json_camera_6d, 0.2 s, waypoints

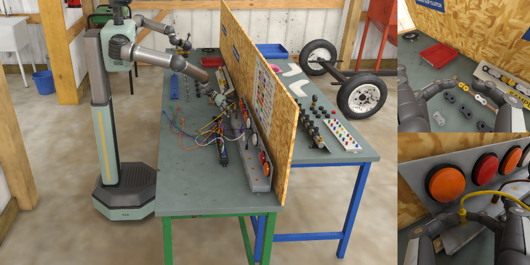R 232 -147 2296, 79 58 -16, -46 41 -79, 7, tips 0 -15 128, 23 77 146, 0 10 131, -23 77 145. L -20 -660 2849, 70 15 70, 61 38 -69, 25, tips 0 23 129, 23 -102 129, 0 -20 131, -23 -103 129. Base. Camera 1057, 0 -87 -49
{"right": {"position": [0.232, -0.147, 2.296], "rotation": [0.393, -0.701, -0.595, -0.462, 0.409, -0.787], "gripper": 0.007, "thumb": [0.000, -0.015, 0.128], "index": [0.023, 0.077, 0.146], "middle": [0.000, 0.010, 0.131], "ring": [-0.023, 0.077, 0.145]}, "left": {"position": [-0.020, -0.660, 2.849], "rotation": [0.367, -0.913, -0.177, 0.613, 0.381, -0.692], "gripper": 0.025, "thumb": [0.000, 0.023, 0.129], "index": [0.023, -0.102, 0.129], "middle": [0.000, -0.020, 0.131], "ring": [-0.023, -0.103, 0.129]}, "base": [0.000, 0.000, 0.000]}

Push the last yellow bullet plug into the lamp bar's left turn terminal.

{"right": {"position": [0.232, -0.142, 2.298], "rotation": [0.398, -0.699, -0.594, -0.461, 0.407, -0.788], "gripper": 0.000, "thumb": [0.000, 0.001, 0.119], "index": [0.023, 0.077, 0.145], "middle": [0.000, -0.014, 0.113], "ring": [-0.023, 0.077, 0.145]}, "left": {"position": [-0.020, -0.660, 2.848], "rotation": [0.377, -0.910, -0.175, 0.613, 0.386, -0.689], "gripper": 0.026, "thumb": [0.000, 0.023, 0.129], "index": [0.023, -0.102, 0.129], "middle": [0.000, -0.020, 0.130], "ring": [-0.023, -0.103, 0.129]}, "base": [0.000, -0.001, 0.000]}
